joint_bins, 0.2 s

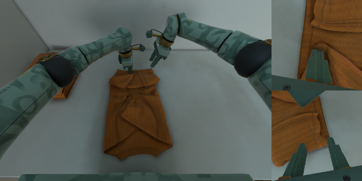R joints 97 19 -89 55 -104 86 94, 659 -94 89, 4 34 -94, 100 7 7, 39. L joints 89 3 -80 45 105 -94 -19, 648 30 32, 6 -13 -99, -100 -3 -6, 0. Torso joints 236. Base. Head 0 54. Camera 184 0 480, 58 0 -81, 0 -100 0

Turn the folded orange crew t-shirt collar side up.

128 128 128 128 128 128 128 90 133 126 131 124 134 120 131 0 128 128 128 128 128 128
